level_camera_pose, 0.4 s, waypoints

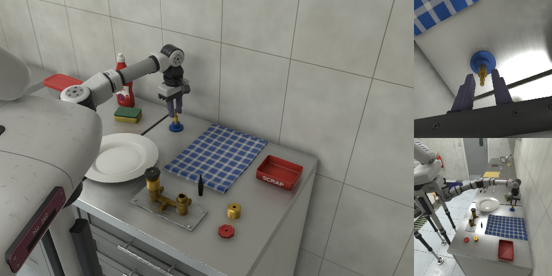R -109 770 1263, 1 100 0, -68 1 -74, 28. Base. Camera 841, 1 57 82, 100 -1 0
R473692566501600500432501426028 B500500500

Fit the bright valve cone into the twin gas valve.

R473693566501600500432501427000
